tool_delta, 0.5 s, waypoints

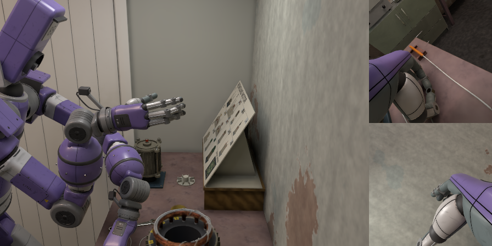R -49 258 861, 79 -18 59, 58 -10 -81, 96, tips 15 -12 123, 21 106 124, 4 106 125, -13 107 122. L -201 751 833, 1 100 0, 38 0 93, 1, tips 18 -34 106, 18 -57 108, 7 -43 70, -10 -41 62. Base. Camera 747, 0 35 94, 100 0 0

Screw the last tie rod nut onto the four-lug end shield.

R500500500500500500500t500500500 L500500496500500500499t500494498i501507497m500500494r500499494 B500500500
